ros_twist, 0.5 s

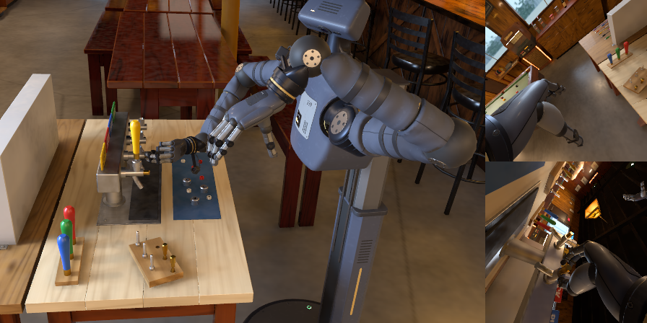R 556 -302 148, 100 -6 1, 5 98 17, 24, tips 15 27 124, 24 67 125, 6 66 125, -10 40 62, -22 40 56. L 403 440 528, 0 0 -100, -100 0 0, 96, tips 15 12 123, 21 -106 124, 4 -106 125, -13 -107 122, -28 -104 102. Base. Camera 609 1285 969, -21 -86 -47, -98 20 6

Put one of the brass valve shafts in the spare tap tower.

right_twist: {linear: {x: -0.015, y: 0.004, z: 0.002}, angular: {x: 0.00, y: 0.00, z: 0.00}}
right_gripper: {position: 0.024}
right_thumb: {thumb_x: 0.000, thumb_y: 0.000, thumb_z: 0.000}
right_index: {index_x: 0.000, index_y: 0.000, index_z: 0.000}
right_middle: {middle_x: 0.000, middle_y: 0.003, middle_z: 0.001}
right_ring: {ring_x: 0.000, ring_y: -0.003, ring_z: 0.004}
right_little: {little_x: -0.001, little_y: -0.001, little_z: 0.007}
left_twist: {linear: {x: 0.000, y: 0.000, z: 0.000}, angular: {x: 0.00, y: 0.00, z: 0.00}}
left_gripper: {position: 0.096}
left_thumb: {thumb_x: 0.000, thumb_y: 0.000, thumb_z: 0.000}
left_index: {index_x: 0.000, index_y: 0.000, index_z: 0.000}
left_middle: {middle_x: 0.000, middle_y: 0.000, middle_z: 0.000}
left_ring: {ring_x: 0.000, ring_y: 0.000, ring_z: 0.000}
left_little: {little_x: 0.000, little_y: 0.000, little_z: 0.000}
cmd_vel: {linear: {x: 0.000, y: 0.000}, angular: {z: 0.000}}
